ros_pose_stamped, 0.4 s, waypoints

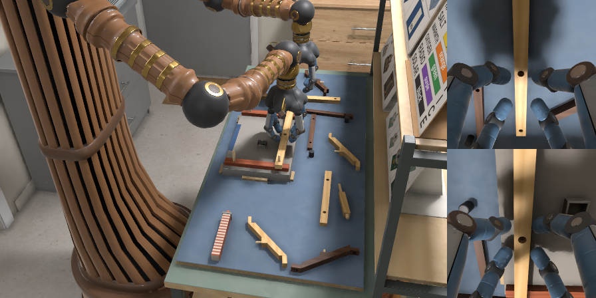R 604 7 77, 1 0 -100, -72 69 -1, 45, tips 0 -32 179, 33 0 179, 0 32 179, -32 -1 179. L 615 309 81, 0 0 -100, -73 68 -1, 45, tips 0 32 179, 33 0 179, 0 -33 179, -33 0 179. Base. Camera 759 -1334 1052, -21 76 -61, 97 22 -5
right_pose: {position: {x: 0.6036, y: 0.0067, z: 0.0773}, orientation: {x: -0.394, y: 0.919, z: -0.001, w: 0.005}}
right_gripper: {position: 0.0453}
right_thumb: {thumb_x: 0.0000, thumb_y: -0.0324, thumb_z: 0.1789}
right_index: {index_x: 0.0326, index_y: 0.0002, index_z: 0.1788}
right_middle: {middle_x: 0.0002, middle_y: 0.0325, middle_z: 0.1787}
right_ring: {ring_x: -0.0318, ring_y: -0.0005, ring_z: 0.1789}
left_pose: {position: {x: 0.6150, y: 0.3094, z: 0.0808}, orientation: {x: -0.399, y: 0.917, z: -0.002, w: 0.001}}
left_gripper: {position: 0.0452}
left_thumb: {thumb_x: 0.0000, thumb_y: 0.0323, thumb_z: 0.1790}
left_index: {index_x: 0.0328, index_y: -0.0001, index_z: 0.1791}
left_middle: {middle_x: 0.0000, middle_y: -0.0325, middle_z: 0.1792}
left_ring: {ring_x: -0.0325, ring_y: 0.0001, ring_z: 0.1787}
base: {forward: 0.0000, left: 0.0000, turn_left: 0.000}

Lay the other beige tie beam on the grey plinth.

right_pose: {position: {x: 0.6031, y: 0.0066, z: 0.0767}, orientation: {x: -0.394, y: 0.919, z: -0.001, w: 0.005}}
right_thumb: {thumb_x: 0.0000, thumb_y: -0.0327, thumb_z: 0.1789}
right_index: {index_x: 0.0327, index_y: -0.0003, index_z: 0.1788}
right_middle: {middle_x: 0.0001, middle_y: 0.0322, middle_z: 0.1787}
right_ring: {ring_x: -0.0316, ring_y: -0.0012, ring_z: 0.1781}
left_pose: {position: {x: 0.6143, y: 0.3095, z: 0.0322}, orientation: {x: -0.400, y: 0.917, z: -0.002, w: 0.002}}
left_gripper: {position: 0.0451}
left_thumb: {thumb_x: 0.0000, thumb_y: 0.0327, thumb_z: 0.1787}
left_index: {index_x: 0.0333, index_y: -0.0001, index_z: 0.1792}
left_middle: {middle_x: 0.0003, middle_y: -0.0333, middle_z: 0.1792}
left_ring: {ring_x: -0.0333, ring_y: 0.0004, ring_z: 0.1789}
